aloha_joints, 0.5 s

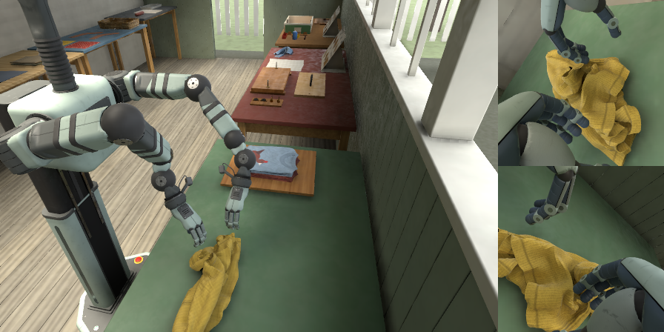R joints 111 -1 42 116 68 23 54, 446 -118 891, 0 0 -100, 87 -50 0, 44, tips 13 11 105, 18 68 105, 3 68 106, -11 68 102. L joints 97 5 42 63 6 -38 -97, 544 -26 888, 0 0 -100, 9 100 0, 44, tips 13 -11 105, 18 -68 106, 4 -68 105, -10 -68 102. Torso joints 786. Base. Camera 765 -716 1610, -19 80 -58, 98 22 -2
[1.693, 0.079, 0.733, 1.094, 0.111, -0.667, -1.689, 0.54, 0.013, -0.011, 0.105, 0.018, -0.068, 0.106, 0.004, -0.068, 0.105, -0.010, -0.068, 0.102, 1.935, -0.014, 0.740, 2.028, 1.189, 0.407, 0.940, 0.55, 0.013, 0.011, 0.105, 0.018, 0.068, 0.105, 0.003, 0.068, 0.106, -0.011, 0.068, 0.102, 0.786, 0.000, 0.000, 0.000]

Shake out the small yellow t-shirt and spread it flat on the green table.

[1.658, 0.064, 0.738, 1.054, 0.114, -0.645, -1.666, 0.54, 0.013, -0.011, 0.105, 0.017, -0.068, 0.106, 0.004, -0.067, 0.105, -0.010, -0.068, 0.102, 1.896, -0.028, 0.723, 1.987, 1.185, 0.412, 0.952, 0.54, 0.012, 0.010, 0.105, 0.017, 0.068, 0.105, 0.003, 0.068, 0.105, -0.011, 0.068, 0.102, 0.786, 0.000, 0.000, 0.000]
